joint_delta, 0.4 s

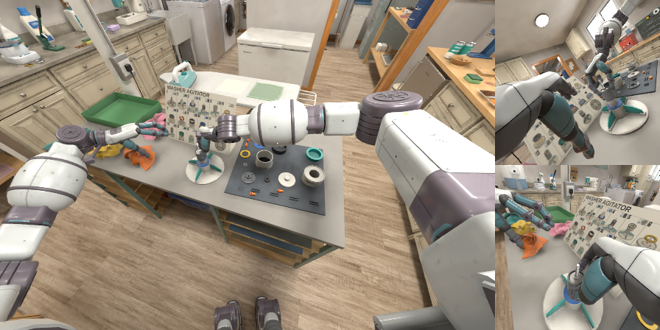R joints 92 27 -101 100 41 -40 89, 688 150 136, -10 44 -90, 97 25 2, 22, tips 22 29 153, 23 87 155, 9 56 79. L joints 40 46 -14 79 117 -69 -75, 717 345 174, 22 -55 -80, -31 74 -60, 119, tips 21 14 152, 30 -130 154, 6 -130 154. Torso joints 533. Base. Head -6 52. Camera 149 -8 702, 61 -7 -79, -11 -99 0

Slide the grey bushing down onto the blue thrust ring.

R476494497483475513506485t502518496i502482496m500500500 L499500500500500500499500t500500500i500500500m500500500 B500500500
